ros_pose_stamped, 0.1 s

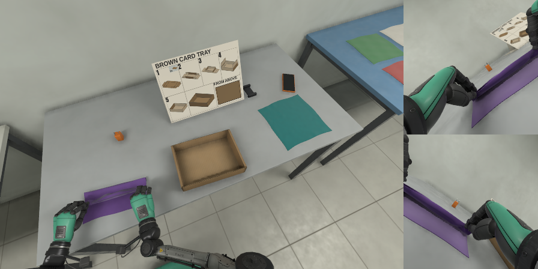R 498 -114 838, 75 2 -66, 66 2 75, 0, tips 12 47 121, 21 43 123, 2 51 128, -12 47 122, -28 49 109. L 523 98 839, 70 -26 -67, -63 23 -74, 0, tips 15 -38 124, 21 -50 126, 5 -49 126, -13 -47 121, -28 -49 109. Base. Camera 220 -313 1601, 49 -15 -86, -35 -94 -4
right_pose: {position: {x: 0.4985, y: -0.1143, z: 0.8383}, orientation: {x: 0.636, y: 0.654, z: 0.293, w: 0.286}}
right_gripper: {position: 0.0000}
right_thumb: {thumb_x: 0.0122, thumb_y: 0.0466, thumb_z: 0.1210}
right_index: {index_x: 0.0210, index_y: 0.0435, index_z: 0.1232}
right_middle: {middle_x: 0.0023, middle_y: 0.0509, middle_z: 0.1277}
right_ring: {ring_x: -0.0124, ring_y: 0.0471, ring_z: 0.1219}
right_little: {little_x: -0.0278, little_y: 0.0487, little_z: 0.1092}
left_pose: {position: {x: 0.5234, y: 0.0982, z: 0.8386}, orientation: {x: -0.525, y: 0.747, z: -0.335, w: 0.232}}
left_gripper: {position: 0.0000}
left_thumb: {thumb_x: 0.0151, thumb_y: -0.0382, thumb_z: 0.1241}
left_index: {index_x: 0.0213, index_y: -0.0504, index_z: 0.1257}
left_middle: {middle_x: 0.0050, middle_y: -0.0487, middle_z: 0.1255}
left_ring: {ring_x: -0.0126, ring_y: -0.0470, ring_z: 0.1215}
left_little: {little_x: -0.0280, little_y: -0.0487, little_z: 0.1087}
base: {forward: 0.0000, left: 0.0000, turn_left: 0.000}

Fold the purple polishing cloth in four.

right_pose: {position: {x: 0.4960, y: -0.1147, z: 0.8364}, orientation: {x: 0.636, y: 0.651, z: 0.296, w: 0.290}}
right_thumb: {thumb_x: 0.0204, thumb_y: 0.0784, thumb_z: 0.1004}
right_index: {index_x: 0.0176, index_y: 0.0245, index_z: 0.1112}
right_middle: {middle_x: 0.0057, middle_y: 0.0351, middle_z: 0.1182}
right_little: {little_x: -0.0278, little_y: 0.0486, little_z: 0.1093}
left_pose: {position: {x: 0.5206, y: 0.0991, z: 0.8354}, orientation: {x: -0.522, y: 0.747, z: -0.339, w: 0.235}}
left_thumb: {thumb_x: 0.0211, thumb_y: -0.0797, thumb_z: 0.0993}
left_index: {index_x: 0.0182, index_y: -0.0247, index_z: 0.1121}
left_middle: {middle_x: 0.0050, middle_y: -0.0349, middle_z: 0.1174}
left_ring: {ring_x: -0.0126, ring_y: -0.0464, ring_z: 0.1215}
left_little: {little_x: -0.0278, little_y: -0.0495, little_z: 0.1087}
base: {forward: 0.0000, left: 0.0001, turn_left: 0.000}
